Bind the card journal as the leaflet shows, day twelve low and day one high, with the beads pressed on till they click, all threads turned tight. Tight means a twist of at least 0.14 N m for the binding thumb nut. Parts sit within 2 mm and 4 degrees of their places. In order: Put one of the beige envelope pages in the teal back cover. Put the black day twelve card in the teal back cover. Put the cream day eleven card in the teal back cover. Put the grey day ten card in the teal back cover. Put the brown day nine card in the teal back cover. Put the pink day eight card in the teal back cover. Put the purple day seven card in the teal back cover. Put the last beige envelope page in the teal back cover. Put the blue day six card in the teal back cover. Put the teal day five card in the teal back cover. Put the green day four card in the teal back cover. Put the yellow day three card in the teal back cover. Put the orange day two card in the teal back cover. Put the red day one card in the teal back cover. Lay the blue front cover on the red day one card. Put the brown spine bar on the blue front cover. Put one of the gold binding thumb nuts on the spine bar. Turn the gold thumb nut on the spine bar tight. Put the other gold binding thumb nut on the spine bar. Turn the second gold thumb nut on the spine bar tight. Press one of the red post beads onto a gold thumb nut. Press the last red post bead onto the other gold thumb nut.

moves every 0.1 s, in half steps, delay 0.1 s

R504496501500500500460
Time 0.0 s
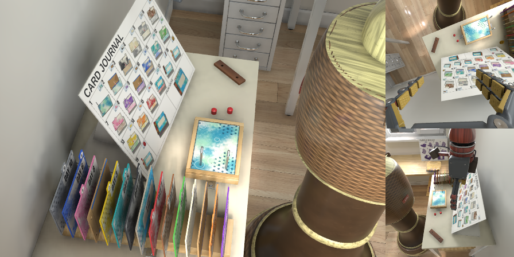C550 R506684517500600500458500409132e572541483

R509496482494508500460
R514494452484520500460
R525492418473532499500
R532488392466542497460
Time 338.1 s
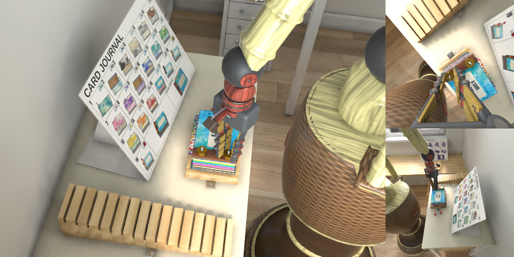C550 R534745437501600501432500573022e587587450

R504496501500548502500
R504496499500530500500
hold
hold
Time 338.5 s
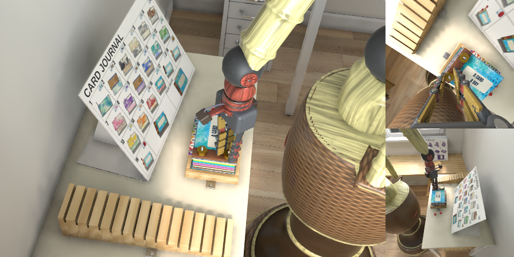C550 R534745437500600501450500587021e587587450

hold
R504496499500510500500
R504496499500516500500
hold
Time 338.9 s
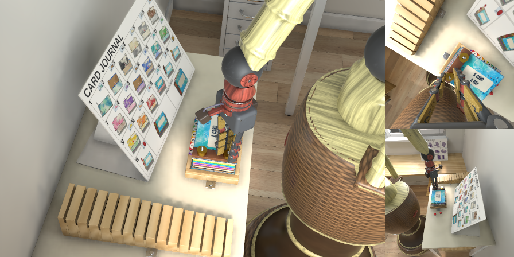C550 R534745437500600501454499589022e587587450

R504496499498506500500
hold
hold
R506496500500502500510
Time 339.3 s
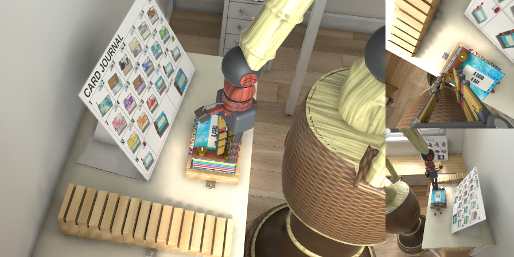C550 R534745437500600501456500590022e587587450

R506496500500502500509
hold
hold
hold
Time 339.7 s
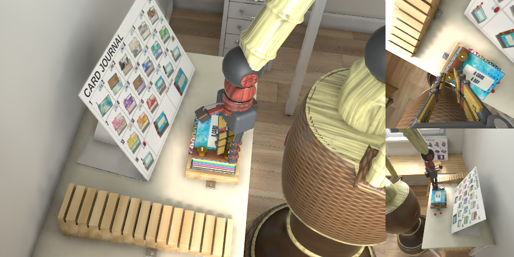C550 R534745437500600501457499590029e588587450

hold
R500498502
hold
hold
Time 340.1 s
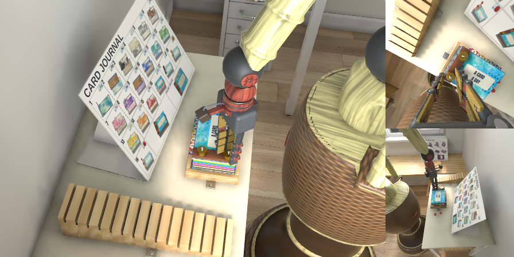C550 R534745437500600501457500590031e587587450

hold
R504470501500500500497
R501444504500496500500
R498438522500478500500
